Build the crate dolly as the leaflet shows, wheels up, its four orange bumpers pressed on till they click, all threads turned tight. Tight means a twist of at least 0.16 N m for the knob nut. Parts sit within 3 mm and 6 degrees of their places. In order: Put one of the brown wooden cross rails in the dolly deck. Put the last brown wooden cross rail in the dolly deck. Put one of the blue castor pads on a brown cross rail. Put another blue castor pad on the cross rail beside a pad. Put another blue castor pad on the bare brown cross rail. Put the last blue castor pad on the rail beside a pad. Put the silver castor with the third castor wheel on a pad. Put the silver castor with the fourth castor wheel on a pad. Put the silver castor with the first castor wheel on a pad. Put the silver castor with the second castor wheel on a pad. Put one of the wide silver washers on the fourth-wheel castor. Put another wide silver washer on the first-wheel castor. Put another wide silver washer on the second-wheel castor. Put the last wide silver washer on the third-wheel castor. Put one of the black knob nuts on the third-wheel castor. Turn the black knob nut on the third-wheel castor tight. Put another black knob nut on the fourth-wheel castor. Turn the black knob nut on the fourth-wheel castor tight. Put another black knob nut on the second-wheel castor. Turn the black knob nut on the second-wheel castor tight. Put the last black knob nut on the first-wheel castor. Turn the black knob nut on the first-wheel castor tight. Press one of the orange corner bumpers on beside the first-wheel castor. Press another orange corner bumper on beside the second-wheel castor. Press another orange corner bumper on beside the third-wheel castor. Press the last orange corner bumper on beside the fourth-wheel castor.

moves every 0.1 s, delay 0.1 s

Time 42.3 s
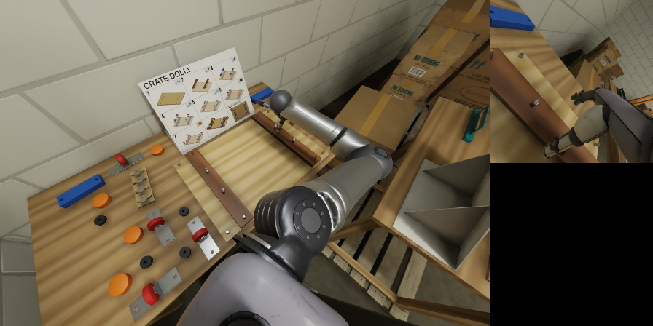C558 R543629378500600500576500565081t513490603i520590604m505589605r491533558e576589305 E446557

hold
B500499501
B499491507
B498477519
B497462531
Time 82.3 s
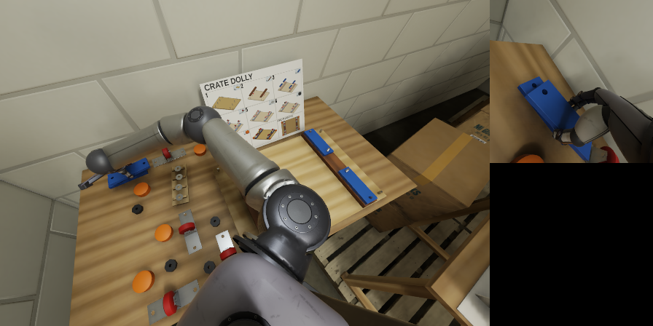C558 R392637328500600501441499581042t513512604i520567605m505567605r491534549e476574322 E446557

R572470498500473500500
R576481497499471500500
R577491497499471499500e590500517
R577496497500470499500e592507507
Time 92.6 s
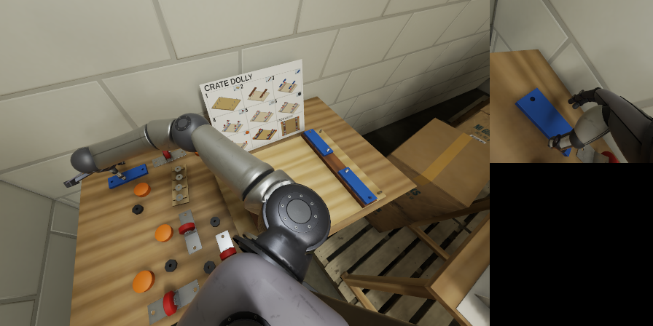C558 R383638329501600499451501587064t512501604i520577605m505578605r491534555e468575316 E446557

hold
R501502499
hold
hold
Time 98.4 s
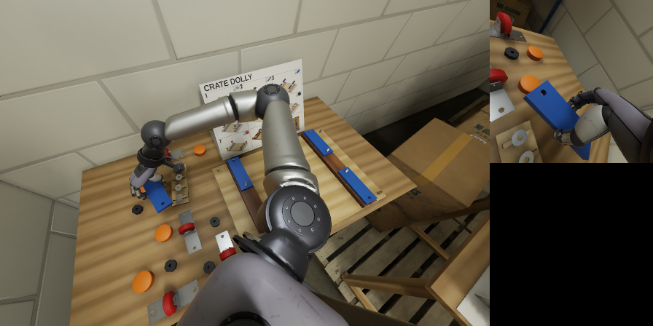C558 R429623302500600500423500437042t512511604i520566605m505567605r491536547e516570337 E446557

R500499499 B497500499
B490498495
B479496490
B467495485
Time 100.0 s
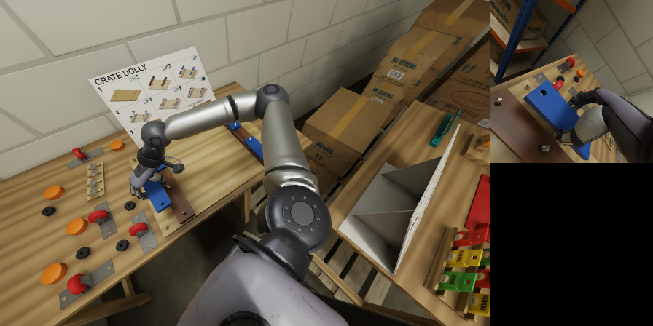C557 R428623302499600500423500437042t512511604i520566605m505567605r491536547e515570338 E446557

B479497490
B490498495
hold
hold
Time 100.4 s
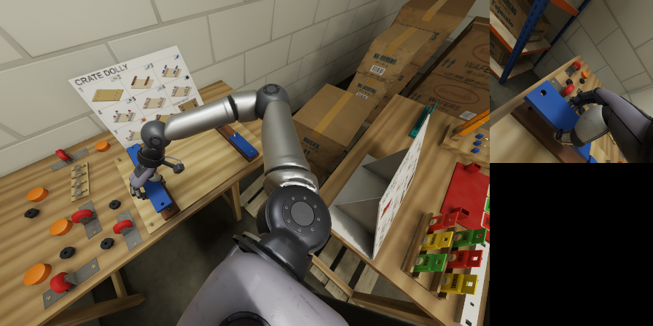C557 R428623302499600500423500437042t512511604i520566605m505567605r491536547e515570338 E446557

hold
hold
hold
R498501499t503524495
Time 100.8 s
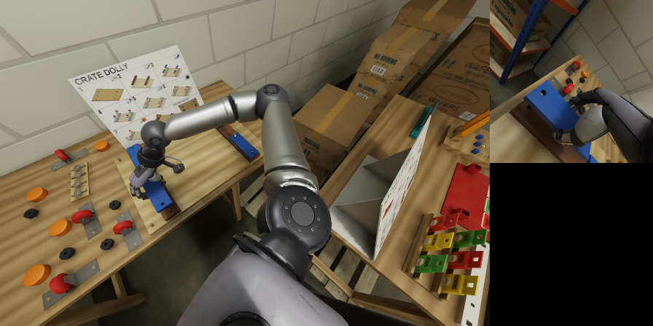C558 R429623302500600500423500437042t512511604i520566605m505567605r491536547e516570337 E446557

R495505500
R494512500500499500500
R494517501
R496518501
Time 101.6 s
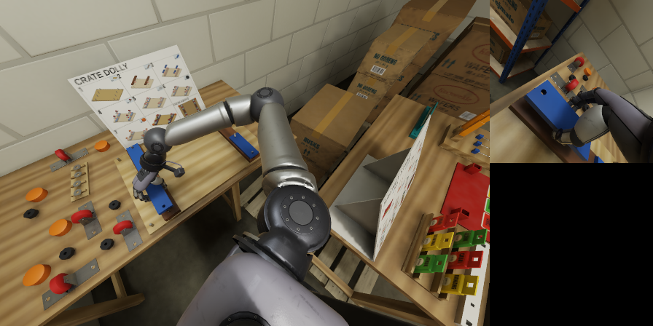C558 R426630303500600500423500436042t513511605i520566605m505566605r491536547e513572337 E446557

hold
hold
Rt501524495m500489498
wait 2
R499499499
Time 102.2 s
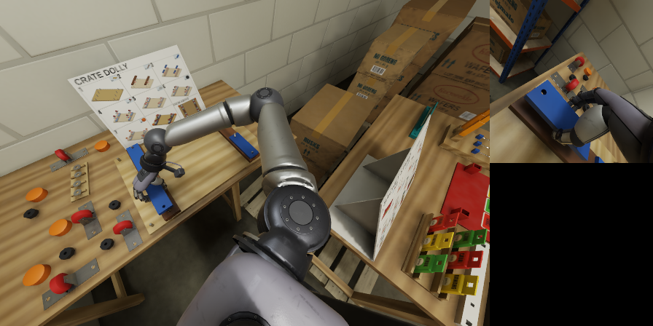C558 R426630303500600500423500436043t513511605i520566605m505567605r491536547e513572337 E446557

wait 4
R501500499
R501501499
R501502499
R500504499
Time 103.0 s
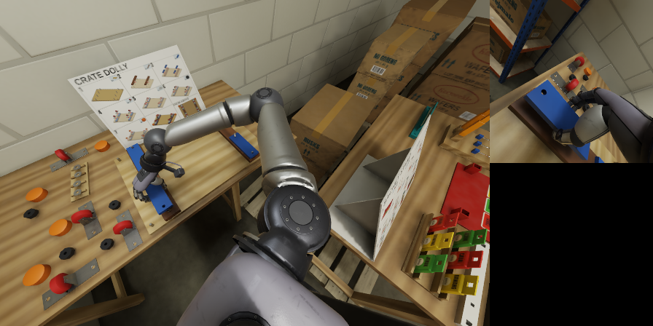C558 R426630303500600500423500436043t513511604i520566605m506567605r491536547e513572337 E446557

R500505499
R500505499
R500505499
R500505499
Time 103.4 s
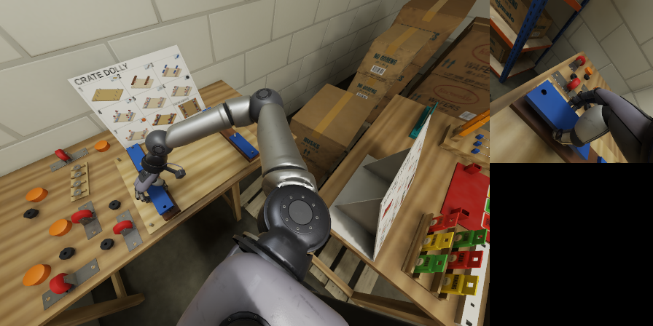C558 R426632303500600500423500436043t513511604i520566605m506567605r491536547e513573337 E446557

R500505499
R500505499
R500505499
R500505499
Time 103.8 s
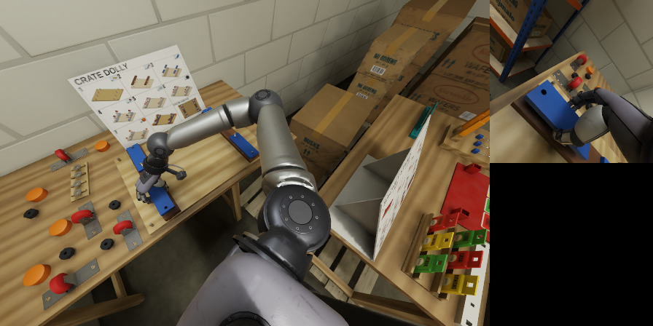C558 R426634303500600500423500436043t513511604i520566605m506567605r491536547e512573337 E446557

R500505499
R500505499
R500505499
R500505499
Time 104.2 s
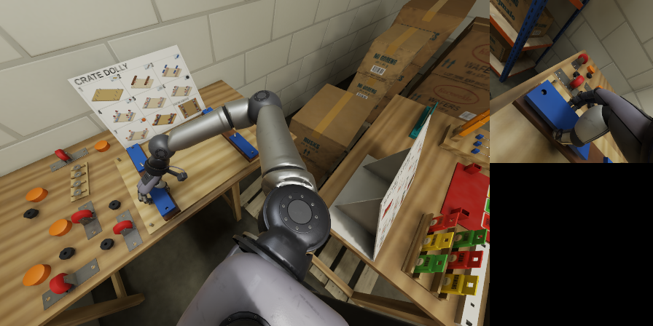C558 R426636303500600500423500436043t513511604i520566605m506567605r491536547e512574337 E446557

R500505499
R500506499
R500506499
R500505499
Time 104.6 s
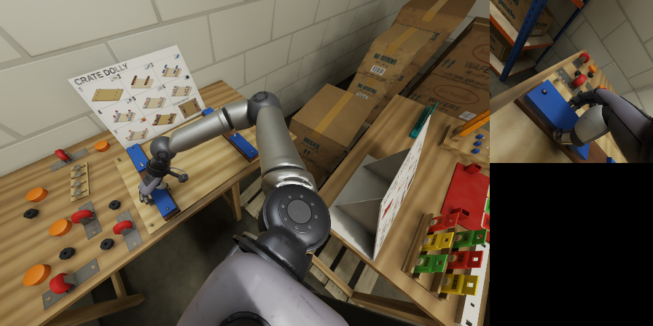C558 R426638303500600500423500436043t513511604i520566605m506567605r491536547e512575337 E446557

R500503499
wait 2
R500501499500500499500t500512498i499494499m500494499
Rt500501500i500500501m500500501
Rt500499500i500502500m500502500
Rt500498500i500503500m500503500
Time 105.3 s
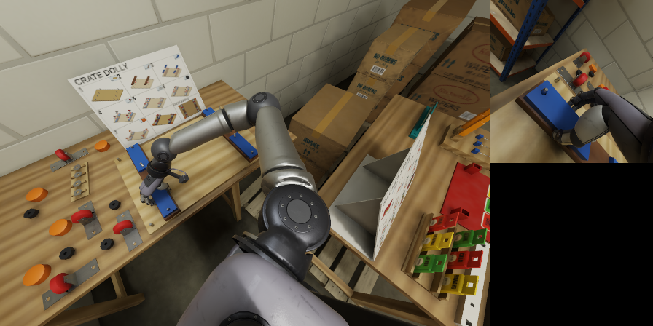C558 R426639303500600500423500436045t513510604i520567606m506567606r491536547e511575337 E446557

Rt500497500i500504500m500504500
Rt500493500i500507500m500509500r500499502
Rt500491500i500508500m500513500r500499504
Rt500494500m500510500r500499504
Rm500503500r500499505
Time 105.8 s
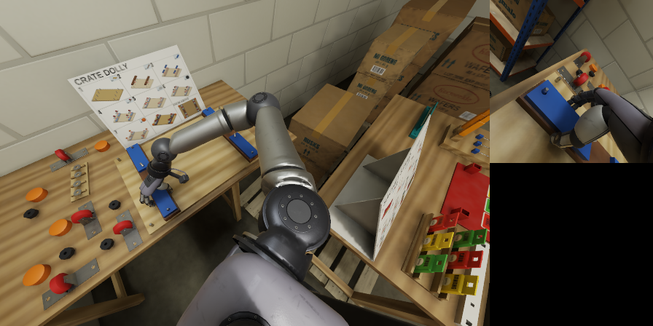C558 R426640303500600500423500436059t513504605i520574606m506575605r491535549e511575337 E446557

Rr500499504
Rm500498500r500499504
Rr500500502
R500498499
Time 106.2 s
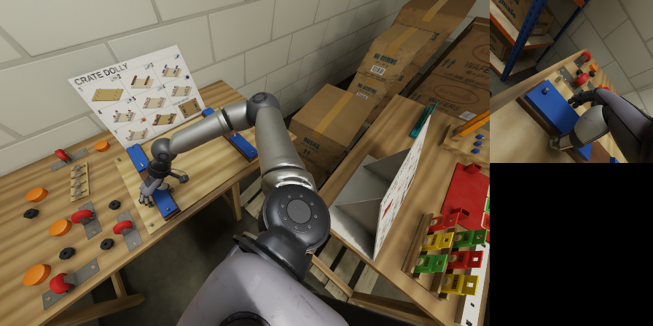C558 R426640303500600500423500436065t513501604i520577606m506578605r491533555e511575337 E446557

hold
R500496499
R500493499
R498485497e499497500
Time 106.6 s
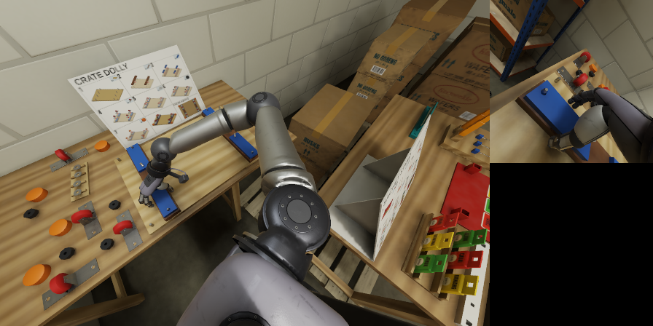C558 R426639303500600500423500436064t513501604i520577606m506578605r491534555e511575337 E446557

R494474493e498494500
R488469485t500505500i500496500m500495500
R480472476
R471481466t500505500m500495500
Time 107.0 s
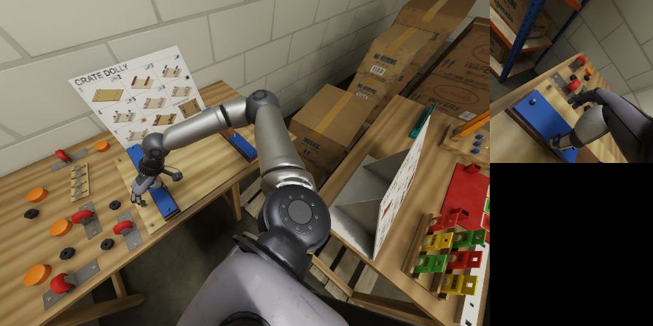C558 R424631300500600500423500436061t513502605i520576606m506576605r491534555e510573337 E446557

R463490457t500505500i500496500m500495500
R458496451t500505500i500496500m500495500e446493483
R455499447i500496500e442496477
R454499445500499500500i500499500e442499472
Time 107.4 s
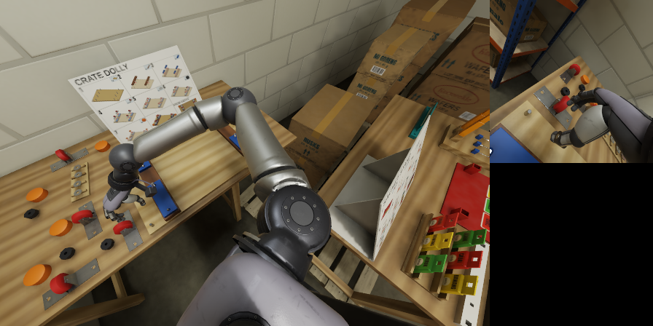C558 R411628285501600500423501436049t513508605i520571606m505570605r491534555e496569333 E446557

R454499445t500510499i499496499m500495499r500500499e443501467
R454500444t500503500i500498500m500498500r500500501e447502463
R454500445t500499500i500499500m500501500e448503457
R455500445r500500501e452504453
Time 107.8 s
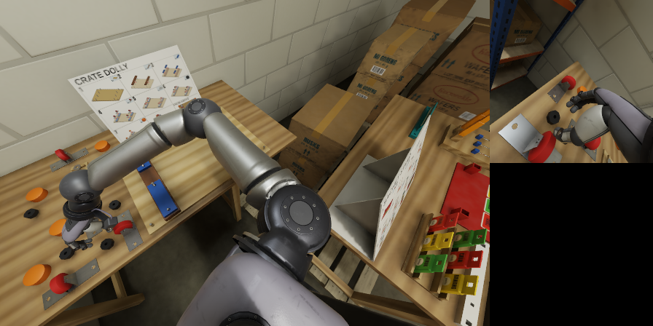C558 R395628267501600500424501435040t513514604i520568605m505566605r491534555e476569323 E446557

R456500446e455508449
R459500451e462508449
R465500458e470508453
R473502468e478508461
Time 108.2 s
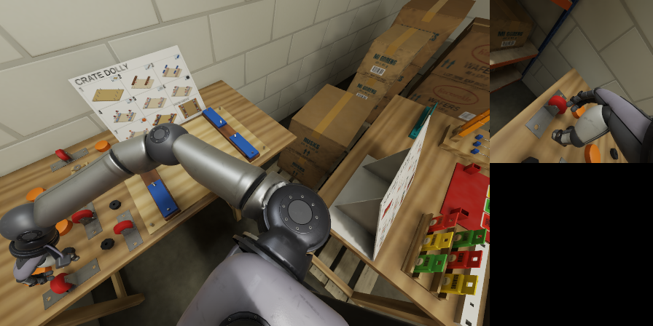C557 R380628249501600500424501435046t513510604i520568605m505569605r491534556e460571306 E446557

R482504478e486510473
R489508487e492509482
R495510494
R498508498
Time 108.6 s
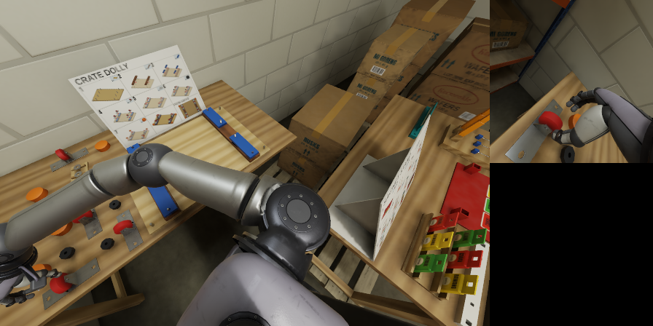C557 R374630241501600500424501435046t513510604i520568605m505569605r491534556e454574294 E446557

R500505500
hold
hold
hold
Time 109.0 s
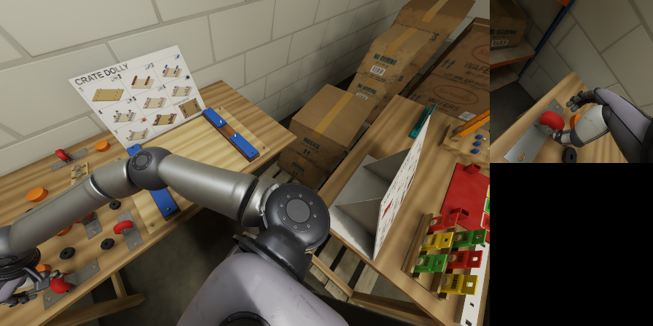C557 R374632241501600500424500435046t513510604i520568605m505569605r491534556e454576293 E446557

hold
hold
R501499500
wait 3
R501501500
R502504500501500501500
R502511500
R502517500
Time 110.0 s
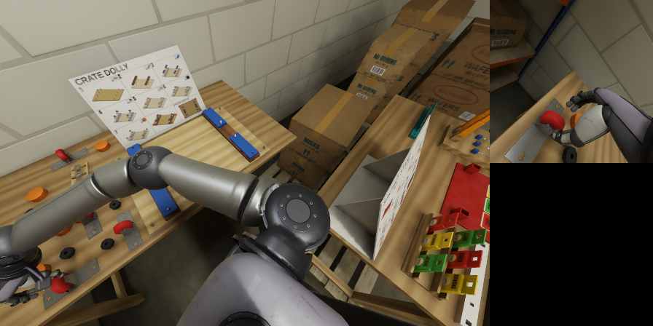C557 R374632242500600500424500435046t513510604i520568605m505569605r491534556e454576294 E446557

R502524500500499500500
R501527500t500505500i500496500m500496500
R501524499t500506500i500495500m500495500
R501517499i500495500m500495500
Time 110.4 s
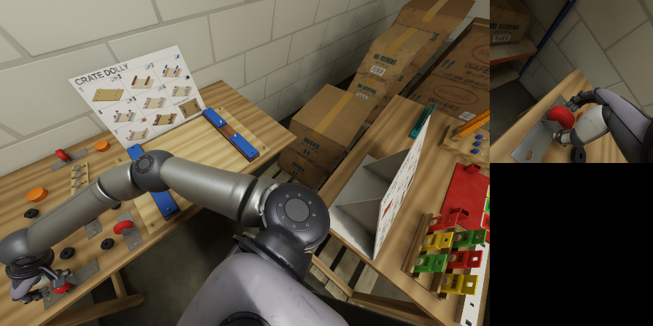C557 R374640242500600501424500435045t513511604i520568605m505568605r491534556e454579293 E446557

Rt500504500i500495500m500495500
Rt500504500i500494500m500495500
Rt500504500i500495500m500495500
Rt500504500i500494500m500495500
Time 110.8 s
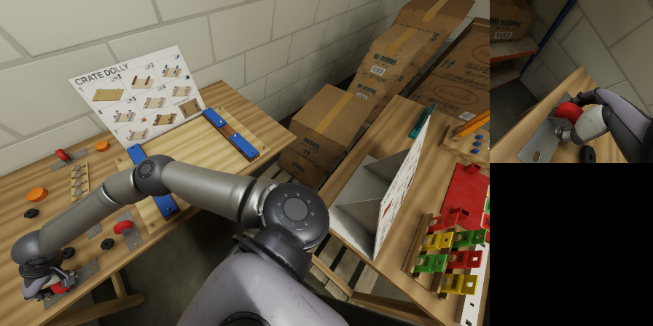C557 R374644242500600501424500435032t513517604i520561605m505561605r491534556e454581292 E446557

Rt500504500i500499500m500495500
Rt500504500m500495500
Rt500502499i500497499m500499499
Rt500507499i499494499m500497499r500500498
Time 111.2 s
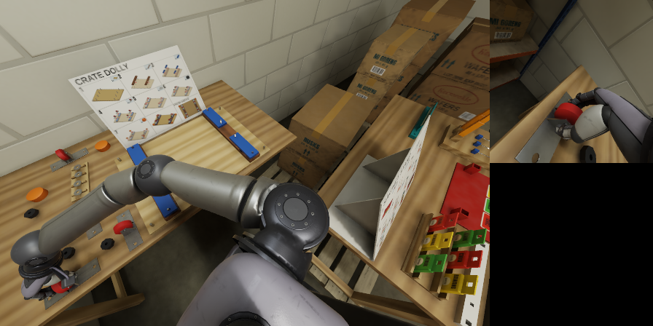C557 R374644242500600500424500435026t513519605i520558606m505557606r491534556e454581292 E446557

Rt501512497i499492499m500495498
Rt501513497r500500497
Rt501514496i499493498m499494498
R501499500500501500500m499493498r500500498
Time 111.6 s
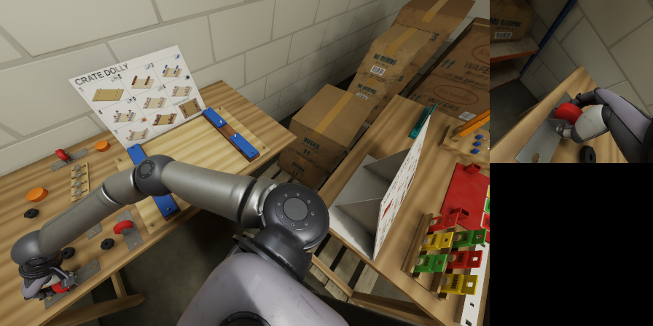C557 R374644242500600500424500435024t513520604i520556606m506557605r491534553e454581292 E446557

R505495502500503500500t501514497i499492498r500500498
R511488505500506500500r500500498e507487517
R521475512500513500500
R533465518500519500500m500494498r500500498
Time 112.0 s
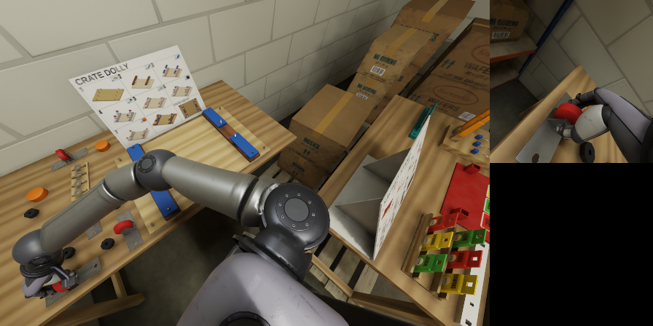C557 R377642243500600500421500438023t513520605i520556606m505556605r491534551e455580295 E446557

R545457526500527500500e528437539
R555456531499534500500e536439539
R559462538499538500500r500501498e541451537
R559471542499540500500e542463533
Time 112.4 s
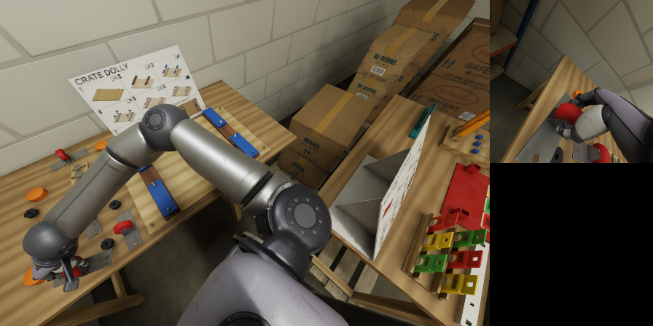C557 R392628252500600500406500467023t513520605i520556606m505556605r491534549e463561307 E446557

R554483547500541500500e540477530
R550492551500542499500e537486526
R544497556500542499500r500501499e536493525
R540499560500541499500
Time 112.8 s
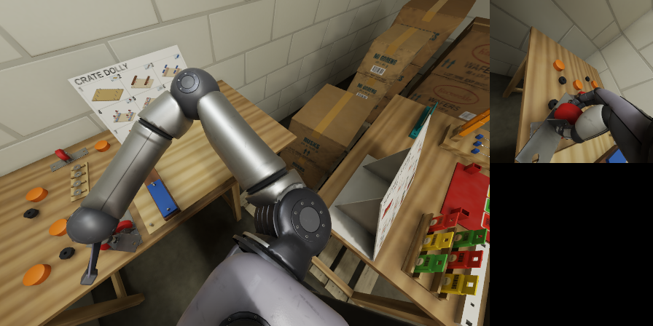C558 R410623268499600500401500515023t513520605i520556606m505556605r491535548e477551319 E446557

R535500563501540499500
R531500563501539499500
R525500558501535499500e529502515
R520500549500530499500e523506512
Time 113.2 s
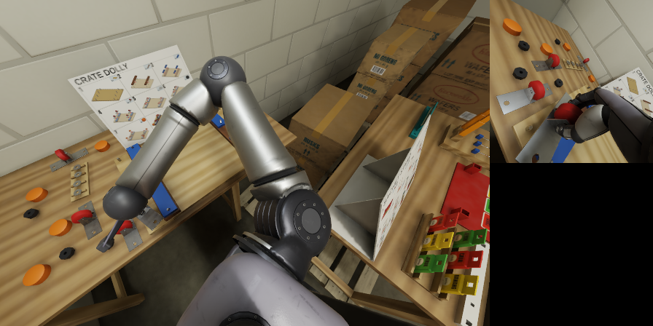C558 R422623290499600499419500558023t513520605i520556606m505556605r491536547e489549326 E446557

R514503536500521499500e516506509
R509507524501514499500
R504509512501507499500
R501509504
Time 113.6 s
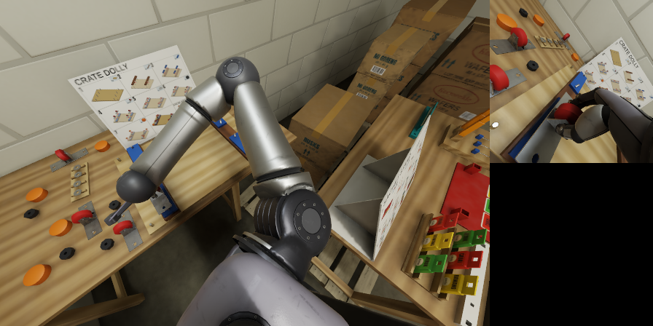C558 R427624302500600500435500576023t513520605i520556606m505556605r491536547e496551330 E446557

R500506500
hold
hold
hold
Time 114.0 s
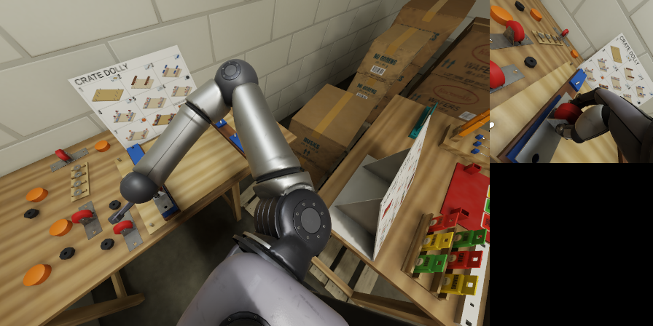C558 R427627303500600500436500577023t513520605i520556606m505556605r491536547e495552330 E446557

hold
R500499499
hold
hold
R499499498
hold
hold
R500499499
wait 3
R500500499500501501500
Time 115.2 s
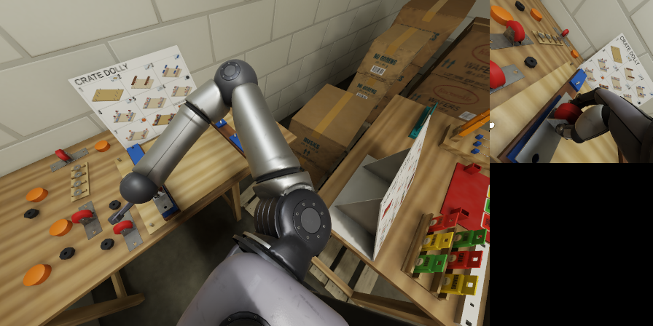C558 R427627303500600500436500577023t513520605i520556606m505556605r491536547e495552330 E446557

R500502499
R500504499
R500505499
R500505498
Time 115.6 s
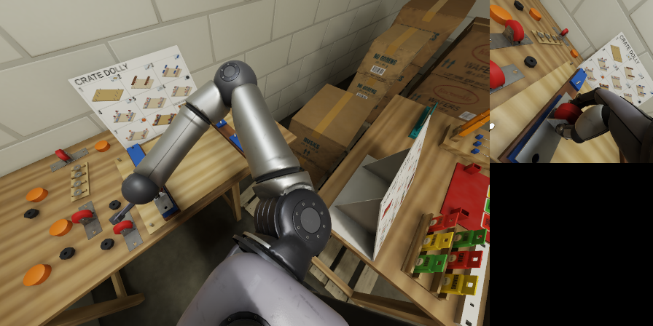C558 R427628303499600500437500578023t513520605i520556606m505556605r491536547e495553330 E446557

R500505498
R500505498
R500505499
R500505499
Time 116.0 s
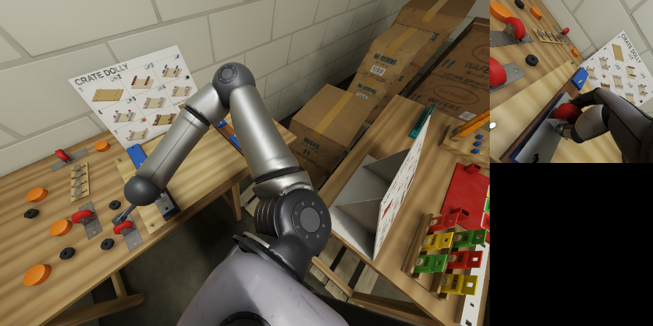C558 R427630303499600500437500578023t513520605i520556606m505556605r491536547e494554330 E446557

R499505498
R498504498
R498504498
R499504499
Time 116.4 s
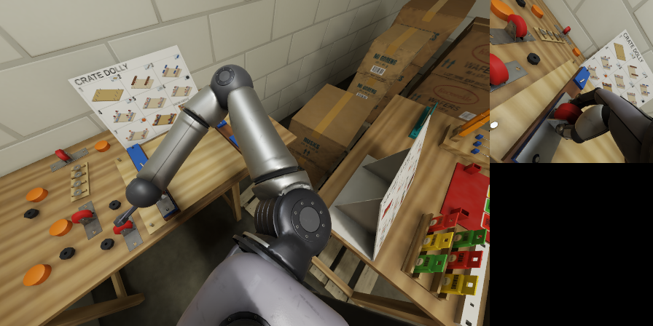C558 R426632302500600500437500578023t513520605i520556606m505556605r491536547e493555330 E446557

R501503500
R502502500
R502501501
R502501501
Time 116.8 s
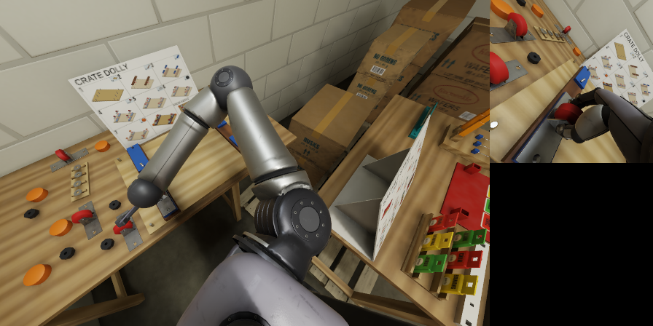C558 R426633303499600500437500578023t512520605i520556606m505556605r491536547e492555330 E446557

R502502500
hold
R500501499
hold
hold
R500499499
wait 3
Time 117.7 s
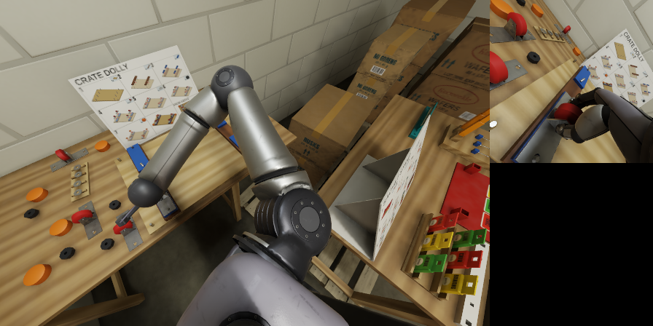C558 R427633303499600500437500578023t513520605i520556606m505556605r491536547e493555330 E446557

R500499499
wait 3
Rt501513497i499493498
R500500499t500506499i500497499m500497499
R500501499t500499500i500501500m500501500
Rt500498500i500502500m500502500
Rt500497500i500503500m500503500
Rt500497500i500504500m500504500
R499500499t500493500i500509500m500508500r500499502
Rt500492500i500510500m500509500r500499504
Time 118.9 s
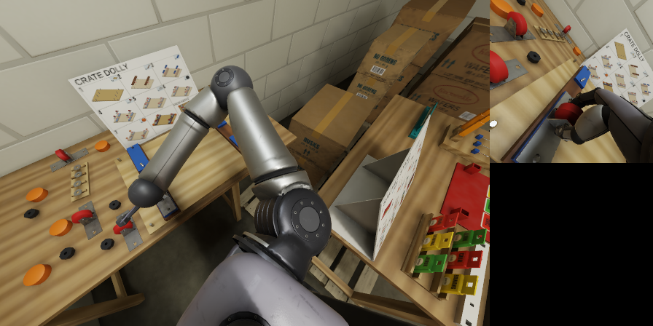C558 R427633303499600500437500578030t512517605i520559606m505559605r491536547e493555330 E446557

Rt500494500r500499504
Rr500499505
Rr500499505
hold
